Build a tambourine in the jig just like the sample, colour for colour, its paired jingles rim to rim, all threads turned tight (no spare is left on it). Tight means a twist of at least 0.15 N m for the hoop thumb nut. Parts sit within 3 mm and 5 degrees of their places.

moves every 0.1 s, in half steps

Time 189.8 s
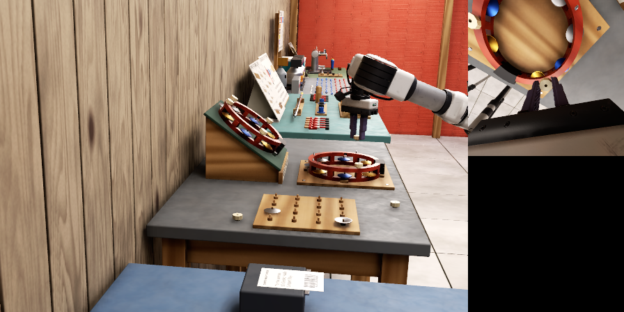C514 R604603716500600500431500572024e593542625

R503500538500474500500e487518539
R501500518502484500500
hold
hold
R500500500500500500500
R500502500
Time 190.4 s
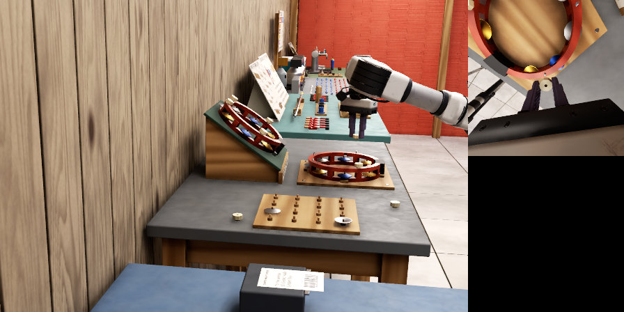C514 R604603720500600500424500565024e592544630

R502512500
R502526500
R502536500
R504536500
R504528500
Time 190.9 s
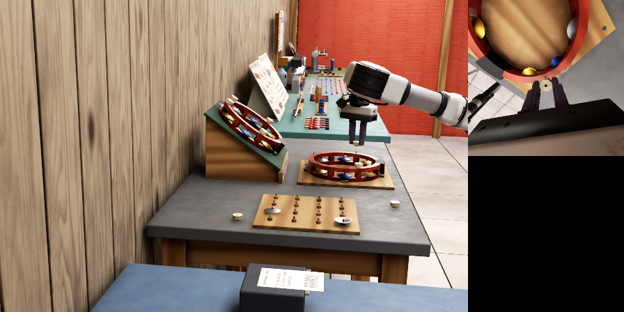C514 R605610719500600500424500565024e591547630

R502520500
R500512500
R500508500
R500508500
R500510500
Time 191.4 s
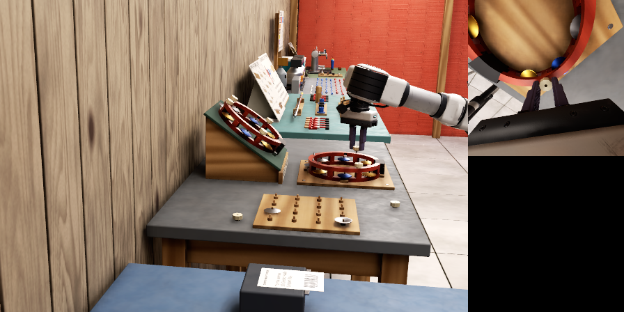C514 R605614719500600500424500565024e590548630

hold
R500502500
hold
hold
R500502500
R500504500500506500500
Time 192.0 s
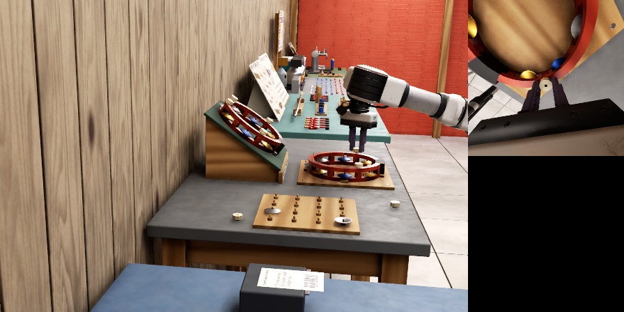C514 R605615719500600500424500565024e590549631

R500504500500546502500
R500504500500588502500
R500504500500608502500e492532499
R500504500500612502500
R500504500500614502500
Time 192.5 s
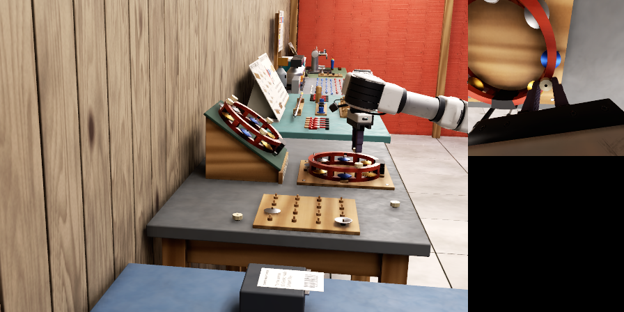C514 R605615719500600500487500599024e589554631

R500504500500614500500
R500504500500614500500
R500504500500614502500
R500504500500614502500e496526500
R500504500500612500500
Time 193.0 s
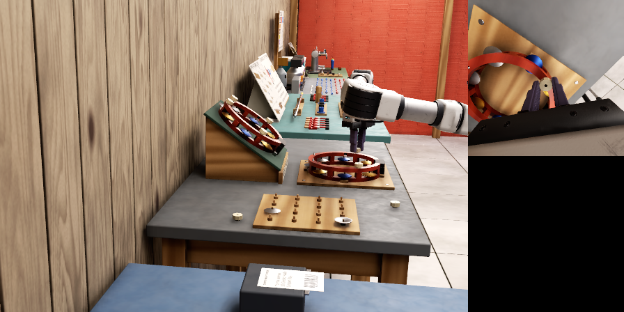C514 R605615719500600500585500552024e588560631

R500504500498612500500
R498504500500614502500
R498504500500614502500
R498504500500614502500e496526502
R498504500500614502500
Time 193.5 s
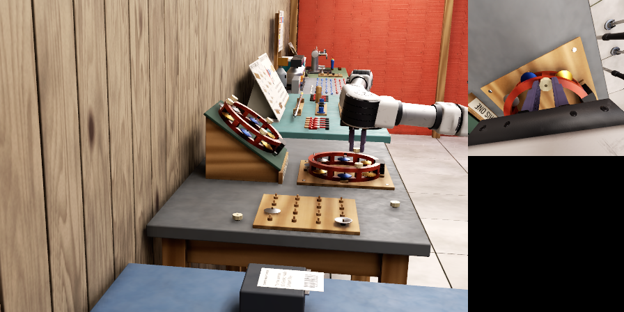C514 R605615719501600500588500453024e587565631

R500504500500612502500
R500504500500612502500
R498504500500614502500
R498504500500614502500
R498504500500614502500e498522500
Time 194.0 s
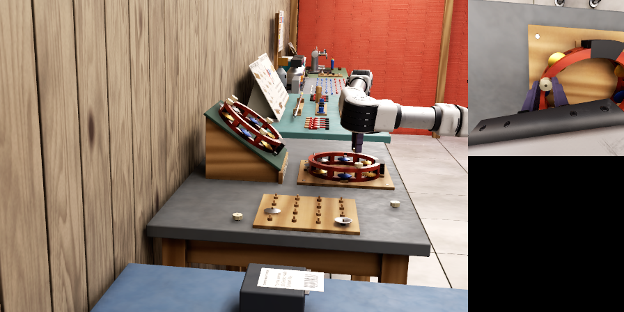C514 R605615719501600500515500401024e587569632

R500504500500614502500
R500504500500614502500e502492498
R500504500500612502500e502480494
R500504500500612502500
R500504500500612502500
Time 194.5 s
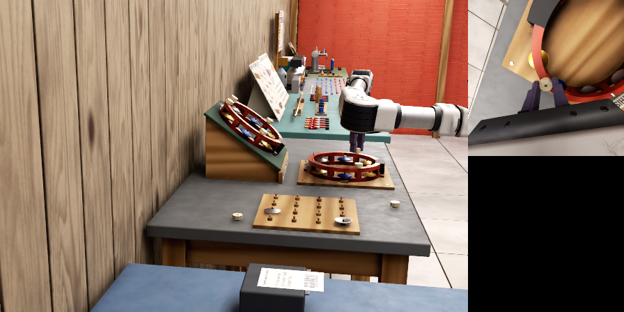C514 R605615720500600501416500446024e587568632

R500504500498604502500
R500504500498566502500
R500504500500524500500
R500504500500504500500
hold
R500504500500498500510
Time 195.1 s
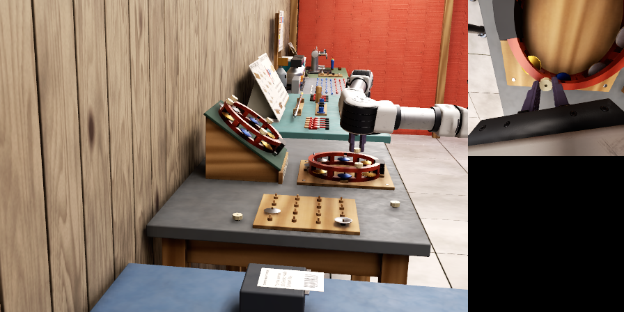C514 R605615720500600500401500484024e587569632

R500504500500498500508
hold
hold
hold
hold
R500498500500492500500
